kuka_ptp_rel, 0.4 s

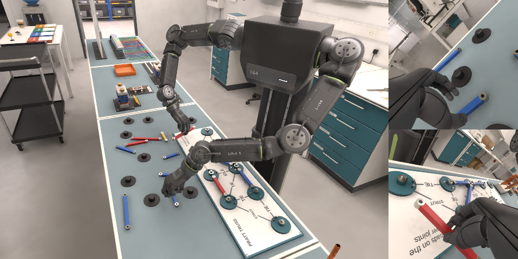R joints -37 81 -14 111 111 -41 -101, 233 -332 67, 0 0 -100, -5 100 0, 6, tips 14 34 105, 18 54 107, 2 52 106, -9 34 55, -18 33 50. L joints 41 -2 -69 60 18 -48 33, 529 -116 44, 0 0 -100, -85 53 0, 30, tips 13 -18 104, 19 -61 105, 5 -61 105, -8 -34 56, -18 -33 50. Torso joints 903. Base. Camera 980 321 737, -66 -51 -55, -63 77 3

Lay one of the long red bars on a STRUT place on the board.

R: PTP_REL {A1 9.07, A2 -6.96, A3 -8.56, A4 7.21, A5 -17.31, A6 -10.70, A7 4.61}
R: GRIP(0.0)
L: PTP_REL {A1 0.01, A2 -0.03, A3 0.00, A4 -0.06, A5 0.01, A6 0.02, A7 -0.02}
